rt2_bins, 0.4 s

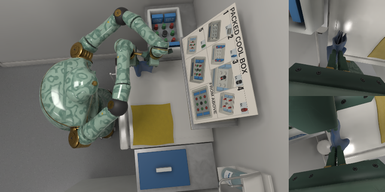R 449 174 162, 27 0 -96, -3 -100 -1, 4. L 516 172 161, -26 3 -96, -3 -100 -2, 8. Base. Camera 470 -265 1277, 1 21 -98, 100 -5 0

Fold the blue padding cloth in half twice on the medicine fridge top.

0 128 128 128 128 128 128 255 128 129 128 127 128 128 245 128 161 128
